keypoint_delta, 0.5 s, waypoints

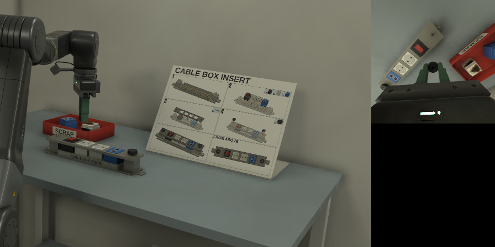R -282 391 1534, 0 100 0, -38 0 92, 24. Base. Camera 1352, 2 24 97, 100 -8 0

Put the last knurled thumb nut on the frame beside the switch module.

R426517474503500534499500466 B500500500
